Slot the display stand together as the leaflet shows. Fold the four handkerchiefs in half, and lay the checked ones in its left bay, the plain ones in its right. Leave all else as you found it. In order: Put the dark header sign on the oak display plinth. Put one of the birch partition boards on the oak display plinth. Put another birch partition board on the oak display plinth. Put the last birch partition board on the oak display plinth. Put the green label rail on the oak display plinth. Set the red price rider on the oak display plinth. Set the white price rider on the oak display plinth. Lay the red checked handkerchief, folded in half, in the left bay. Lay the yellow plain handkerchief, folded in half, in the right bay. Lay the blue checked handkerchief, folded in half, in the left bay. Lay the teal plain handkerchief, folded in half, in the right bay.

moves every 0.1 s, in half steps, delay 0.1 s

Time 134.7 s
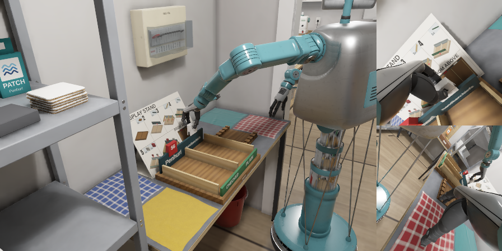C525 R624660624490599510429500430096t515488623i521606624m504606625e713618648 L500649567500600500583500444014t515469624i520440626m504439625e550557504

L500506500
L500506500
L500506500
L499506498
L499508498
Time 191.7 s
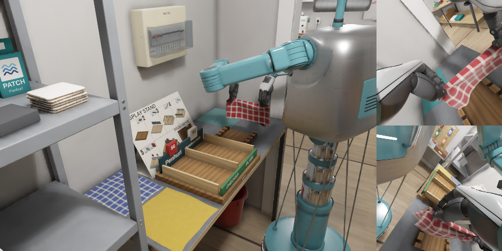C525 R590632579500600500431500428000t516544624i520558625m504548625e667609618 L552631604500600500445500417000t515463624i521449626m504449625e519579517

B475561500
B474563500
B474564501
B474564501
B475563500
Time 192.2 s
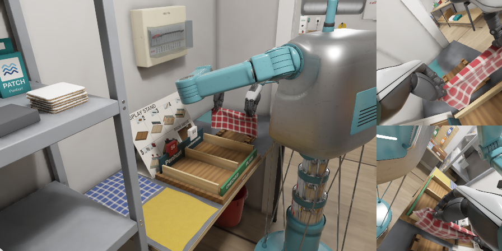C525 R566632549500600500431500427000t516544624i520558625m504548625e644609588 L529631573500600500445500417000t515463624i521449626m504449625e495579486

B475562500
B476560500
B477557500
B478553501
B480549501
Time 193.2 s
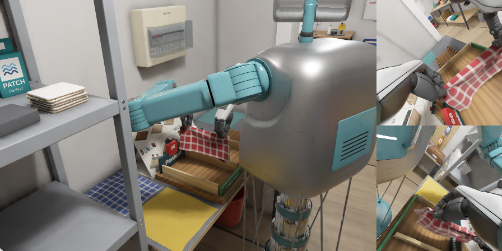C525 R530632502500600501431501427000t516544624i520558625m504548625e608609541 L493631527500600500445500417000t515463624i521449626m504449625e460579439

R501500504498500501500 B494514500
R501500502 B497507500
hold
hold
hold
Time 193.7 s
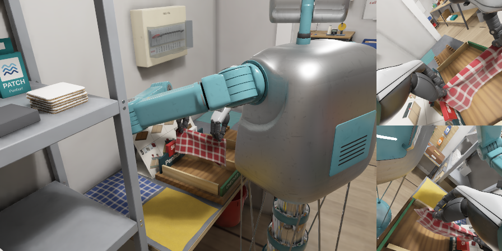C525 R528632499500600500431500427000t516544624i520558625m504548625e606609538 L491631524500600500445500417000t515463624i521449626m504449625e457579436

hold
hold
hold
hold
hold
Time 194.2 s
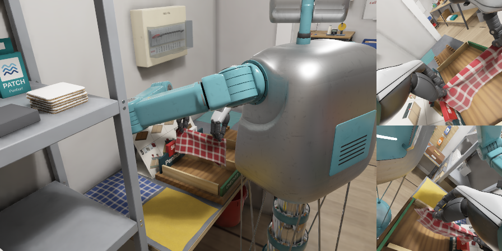C525 R528632499500600500431500427000t516544624i520558625m504548625e606609538 L491631524500600500445500417000t515463624i521449626m504449625e457579436

hold
hold
hold
hold
hold
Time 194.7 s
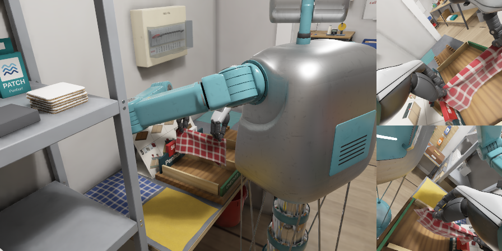C525 R528632499500600500431500427000t516544624i520558625m504548625e606609538 L491631524500600500445500417000t515463624i521449626m504449625e457579436

hold
hold
hold
hold
hold
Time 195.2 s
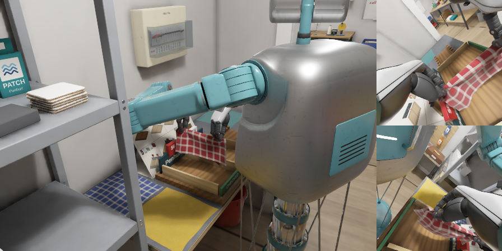C525 R528632499500600500431500427000t516544624i520558625m504548625e606609538 L491631524500600500445500417000t515463624i521449626m504449625e457579436

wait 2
R501502502 L501502502
hold
R504506505 L504506505
R505510507 L505508509
R506512511 L506512511
R509514512 L509514512
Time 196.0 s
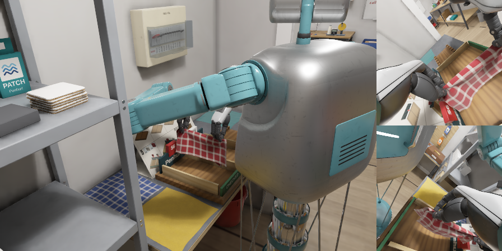C525 R529633500500600500431500427000t516544624i520558625m504548625e607610538 L491633525500600500445500417000t515463624i521449626m504449625e458580438

R509516514 L510516515
R510518515 L508518516
R511520517 L511518517
R510520515 L511518517
R510518515 L510518515
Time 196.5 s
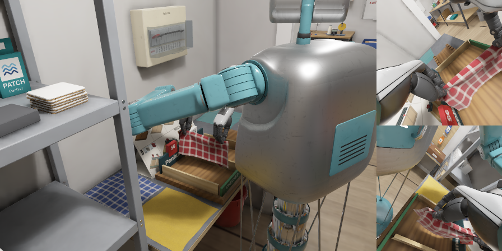C525 R531638504500600500431500427000t516544624i520558625m504548625e612611539 L494637529500600500445500417000t515463624i521449626m504449625e460583443

R510518515 L508520516
R509520514 L508520516
R509524512 L507520514
R505524509 L509522512
R504524505 L505524509
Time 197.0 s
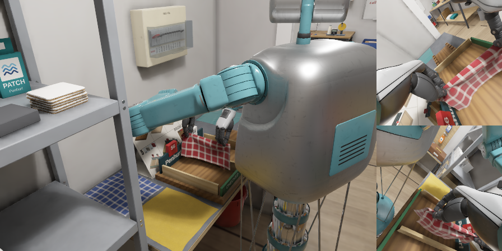C525 R534644508500600500431500427000t516544624i520558625m504548625e616612539 L497643533500600500445500417000t515463624i521449626m504449625e462586447

R503526503 L501524504
R501528502 L500526500
R497524497 L496524495
R495522491 L494522489
R491518486 L490518485
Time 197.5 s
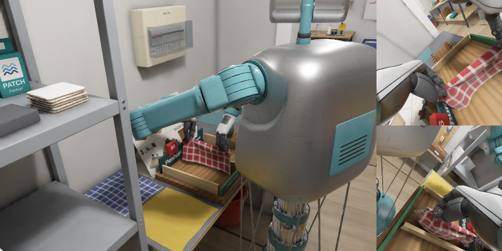C525 R534650508500600500431500427000t516544624i520558625m504548625e617614537 L497649533500600500445500417000t515463624i521449626m504449625e463589446

R489514481 L487514481
R486512480 L487512481
R487514481 L487512481
R489512483 L489510483
R492510484 L490508485
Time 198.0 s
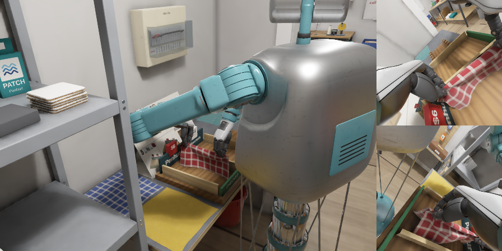C525 R530654503500600500431500427000t516544624i520558625m504548625e614616534 L493653529500600500445500417000t515463624i521449626m504449625e462589442

R494506489 L491506488
R496504495 L495504493
R497502497
L500502500
hold
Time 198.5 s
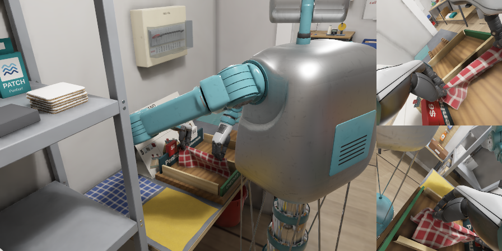C525 R529656501500600500431500427000t516544624i520558625m504548625e613616533 L492654526500600500445500417000t515463624i521449626m504449625e462589440

hold
hold
hold
R501500502
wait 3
R503498501 L501498502501502497500
R503494501502500499500 L501496504
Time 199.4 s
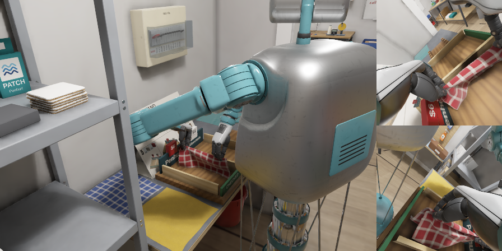C525 R529656501500600500431500427000t516544624i520558625m504548625e613616533 L492655526500600500445500417000t515463624i521449626m504449625e462589440

R503490503503500497500 L502492506504502499500
R504486505503498497500 L505488507506502498500
R505484507503498497500 L505486509505504496500
R507482508503498497500 L507488512506504493500
R508484510505496496500 L508490516508504493500
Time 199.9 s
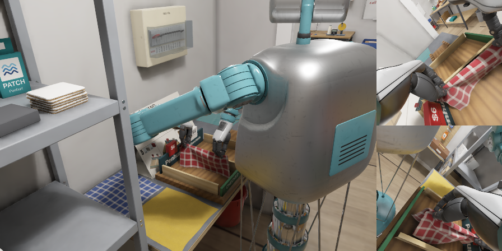C525 R530652503502600502432503427000t516544624i520558625m504548625e612614535 L493652528503600504442505418000t515463624i521449626m504449625e462589440

R509486512504496494500 L508494516509504495500
R510492515504496494500 L508500516507504495500
R513498517506496493500 L510502515507504495500
R513502517506496493500 L511502517507504495500
R513502517507496495500 L511504517507504495500
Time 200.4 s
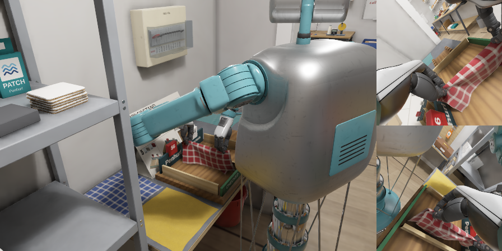C525 R533650507507599508435510425000t516544624i520558625m504548625e611612538 L496651533508599511440513421000t515463624i521449626m504449625e463592442

R511502517507496495500 L510504515507504495500
R510502515507498495500 L509502514507504495500
R509502512505498496500 L506502511505504496500
R505502509503498497500 L505502509503502497500e501500508
R505502507 L504502505
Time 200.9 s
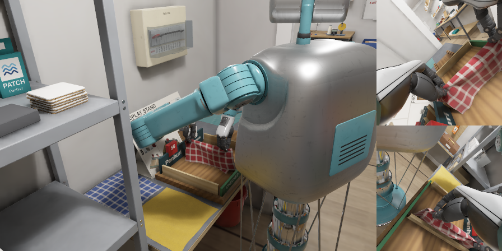C525 R536650511510599513438517423000t516544624i520558625m504548625e612610540 L499652537513598515438520424000t515463624i521449626m504449625e465594445

L501500504502502499500
L501500502
hold
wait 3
R500498500 L500498500
R499496498 L499498498
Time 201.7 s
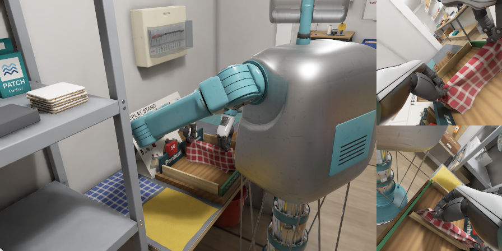C525 R536650511511598513438517423000t516544624i520558625m504548625e612610540 L499652538514598516437521425000t515463624i521449626m504449625e465594445

R497490497 L499494496
R497486497 L500492496
R494482496502500499500 L498490494500498500500
R493480494 L497492493
R493480494 L498500494
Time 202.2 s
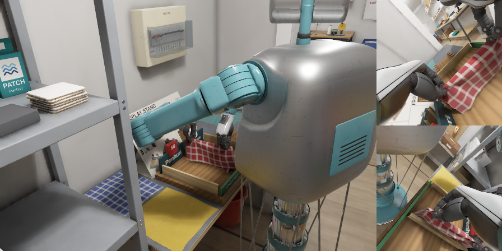C525 R535647511511598514438518423000t516544624i520558625m504548625e610609541 L499650537513598516438521425000t515463624i521449626m504449625e464593443

R494482496 L499508498
R494490496500498500500 L500512500
R496500495 L500512500
R496510495 L499514498
R499518496 L497514499
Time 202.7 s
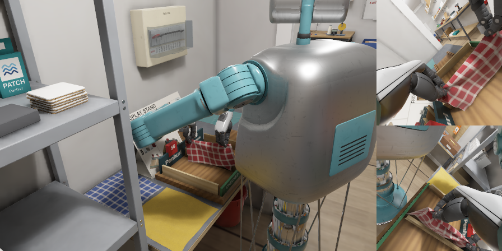C525 R534645509511598514439518423000t516544624i520558625m504548625e608608540 L499652536514598516438521425000t515463624i521449626m504449625e465594443

R499522498 L497512497
R499522498 L496510495498500501500
R499522496 L495508491499498503500
R499522496 L494506489499498503500
R499522496 L493504488496498501500
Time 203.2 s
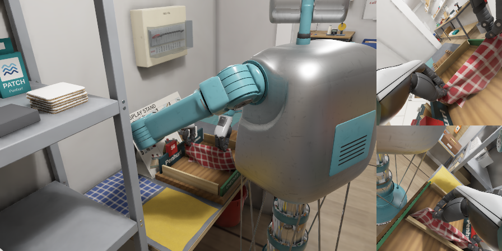C525 R534650508511598514439518423000t516544624i520558625m504548625e608610539 L497655534512598516438520424000t515463624i521449626m504449625e465595442

R499520496 L494502489
R497518493498500501500 L492502490499500503500
R496516489498502501500 L492504490499498503500
R493514488498502501500 L494504489496498501500
R490508485497502503500 L494502489
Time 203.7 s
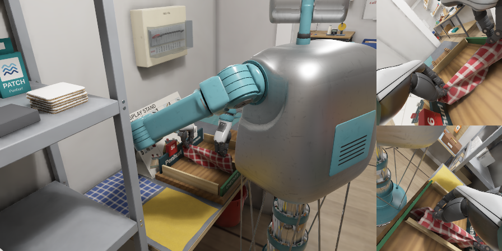C525 R533655506511598513438517423000t516544624i520558625m504548625e608612536 L495656532511598514439517423000t515463624i521449626m504449625e464594440

R487506483497502503500 L492502490499500503500
R489506483497504503500 L494504489497498503500
R490506485 L494504489
R491504488497502503500 L493502492
R493502492 L496500495
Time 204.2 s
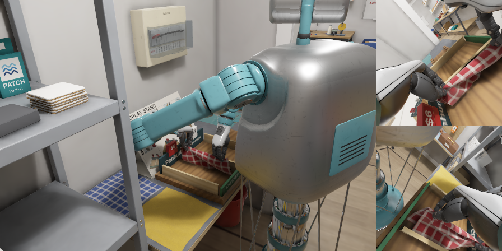C525 R530657502509599511436514424000t516544624i520558625m504548625e607614534 L494657529509599511440515422000t515463624i521449626m504449625e463593438

R496502495 L499500496498500501500
hold
hold
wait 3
R499502498 L499502498
R499502496498500501500 L496504495
